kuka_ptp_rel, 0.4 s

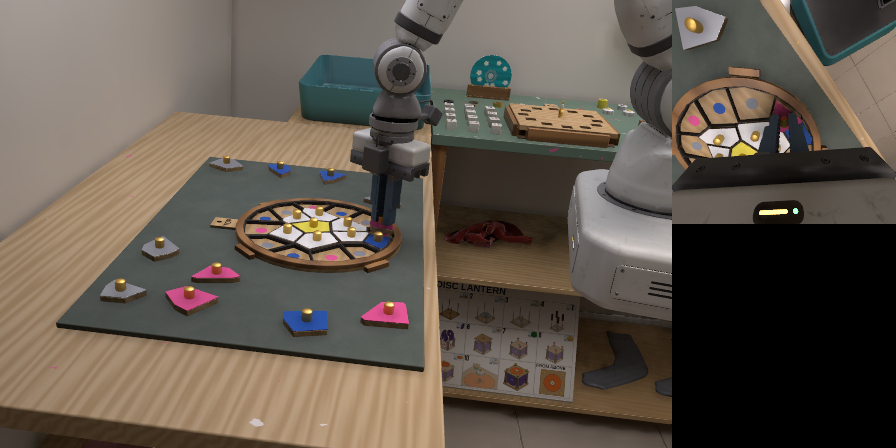R joints -16 28 129 0 23 131, 447 108 47, 0 0 -100, -91 42 0, 11. Torso joints 511. Camera 269 1085 447, 23 -89 -39, -96 -28 7

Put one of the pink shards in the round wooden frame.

PTP_REL {A1 0.04, A2 1.80, A3 -0.41, A4 0.13, A5 -0.83, A6 -0.11}
GRIP(24.3)
